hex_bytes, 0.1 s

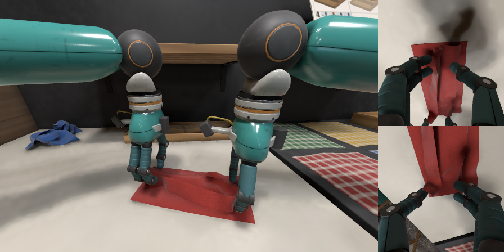R 98 205 182, 0 100 0, 31 0 95, 45, tips 0 -32 146, 12 30 147, -12 30 147. L -80 207 238, 0 100 1, 30 -1 96, 31, tips 0 24 146, 12 -24 147, -12 -23 147. Base. Head -5 22. Camera 250, 0 38 93, 100 0 0

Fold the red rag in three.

8188057C58008008009BC8008008008008008008008008007F48057C8800800800C23800800800800800800800800800800800800800800
